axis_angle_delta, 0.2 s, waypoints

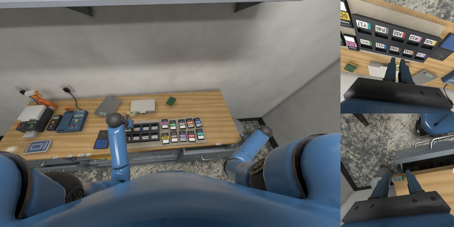R 339 -569 28, 0 1 -100, -2 100 1, 47. L 444 247 184, 30 2 -95, -8 100 0, 13. Base. Camera 100 -4 869, 54 -3 -84, -6 -100 0

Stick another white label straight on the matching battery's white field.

right position: -0.6 -0.1 -1.1; rotation: -0.99 0.13 -0.08 0.3
left position: 0.0 0.0 0.0
base: 0.0 0.0 0.0
